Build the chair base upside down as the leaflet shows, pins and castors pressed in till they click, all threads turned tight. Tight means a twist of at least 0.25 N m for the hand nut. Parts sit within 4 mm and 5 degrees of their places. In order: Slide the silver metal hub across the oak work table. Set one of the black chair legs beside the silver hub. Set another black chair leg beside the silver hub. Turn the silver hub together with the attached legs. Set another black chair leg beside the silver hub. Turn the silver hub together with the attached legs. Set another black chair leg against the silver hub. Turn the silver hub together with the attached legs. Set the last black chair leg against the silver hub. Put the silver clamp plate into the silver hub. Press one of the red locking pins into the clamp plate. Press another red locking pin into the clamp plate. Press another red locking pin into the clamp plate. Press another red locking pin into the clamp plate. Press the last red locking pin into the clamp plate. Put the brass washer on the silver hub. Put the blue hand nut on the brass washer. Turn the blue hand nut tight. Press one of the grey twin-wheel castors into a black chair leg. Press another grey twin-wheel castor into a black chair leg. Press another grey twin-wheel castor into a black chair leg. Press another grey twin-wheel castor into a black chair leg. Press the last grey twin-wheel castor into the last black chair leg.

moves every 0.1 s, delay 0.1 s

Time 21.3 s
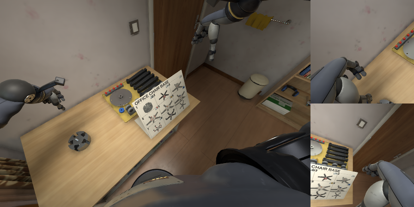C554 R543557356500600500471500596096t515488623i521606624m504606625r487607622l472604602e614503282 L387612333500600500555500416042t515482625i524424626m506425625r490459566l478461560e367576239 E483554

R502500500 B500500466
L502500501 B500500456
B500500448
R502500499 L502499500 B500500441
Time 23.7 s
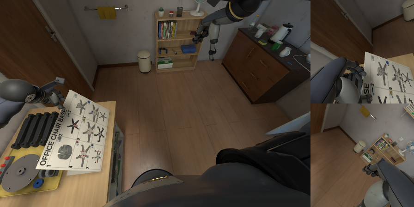C554 R543557356500600500471500596096t515488623i521606624m504606625r487607622l472604602e613504284 L387612333500600501555501416042t515482625i524424626m506425625r490459566l478461560e366576241 E483554

R498502505 L499502505 B539500500
B548500500
B556500500
B562500500
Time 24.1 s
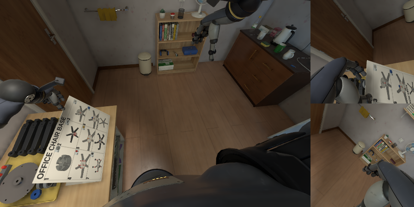C554 R543557356500600500471500596096t515488623i521606624m504606625r487607622l472604602e613503285 L387612333500600501555501416042t515482625i524424626m506425625r490459566l478461560e366576242 E483554

B566500500
B566500499
B565500499
B562500499
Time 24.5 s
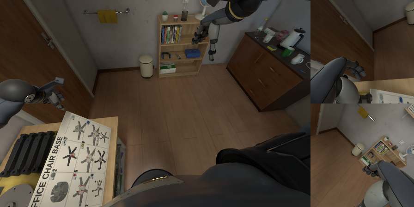C554 R543557356500600500471500596096t515488623i521606624m504606625r487607622l472604602e614503282 L387612333500600500555501416042t515482625i524424626m506425625r490459566l478461560e367576239 E483554

B556500500
B548500500
B538500500
B527500500
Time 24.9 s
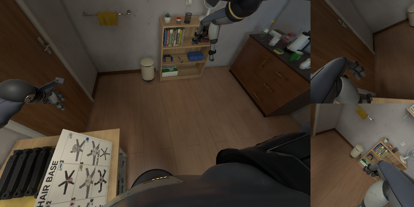C554 R543557356500600500471500596096t515488623i521606624m504606625r487607622l472604602e614503281 L387613333500600500555500416042t515482625i524424626m506425625r490459566l478461560e368576238 E483554

B515500500
hold
hold
hold
